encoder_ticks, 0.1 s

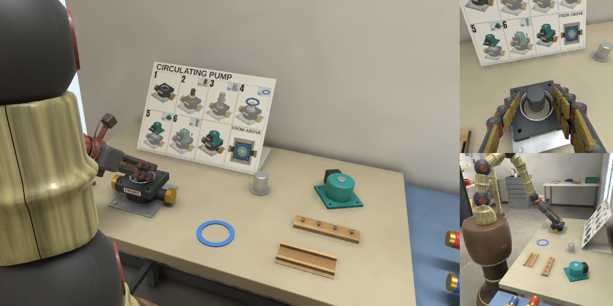R joints -59 13 39 108 -108 43 -24, 468 392 101, 78 6 -62, 8 -100 0, 60. Torso joints 255. Base. Camera -78 -266 618, 72 49 -49, 58 -81 4
1372,2194,2490,3282,814,2532,1775,60,255,0,0,2048

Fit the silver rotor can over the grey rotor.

1365,2183,2484,3294,827,2533,1767,60,255,0,0,2048
